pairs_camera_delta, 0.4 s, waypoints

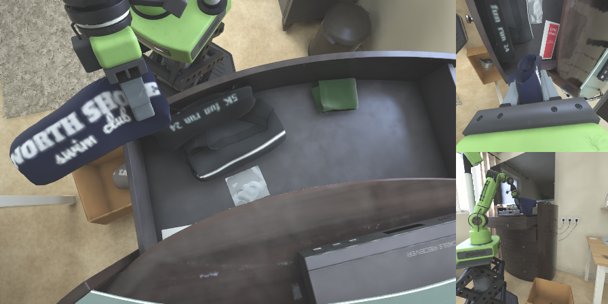R -137 -77 426, 8 63 77, 44 67 -59, 35. Camera 1637, 1 -16 -99

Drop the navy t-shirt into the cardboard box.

position x=-172 y=+16 z=+20 rotation rx=+1.2 ry=-7.6 rz=+5.4 grip=-9
